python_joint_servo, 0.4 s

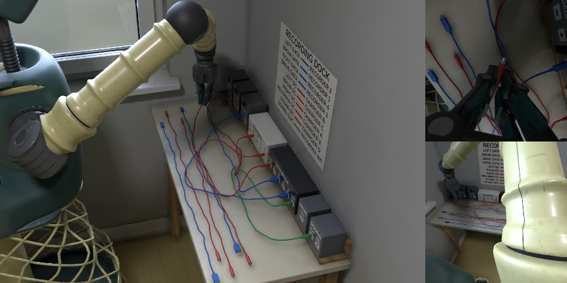R joints 126 1 49 94 -48 -55 23, 700 156 885, 0 1 -100, 67 -74 -1, 8. Torso joints 534. Base. Camera 76 -1419 1904, 31 75 -59, 92 -38 0
arm.servo_j([2.196, 0.026, 0.852, 1.643, -0.841, -0.967, 0.403])
arm.gripper.move(0.008)
torso.move(0.534)
base.move(0.000, 0.000, 0.000)

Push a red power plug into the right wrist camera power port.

arm.servo_j([2.223, 0.033, 0.788, 1.637, -0.791, -0.944, 0.622])
arm.gripper.move(0.006)
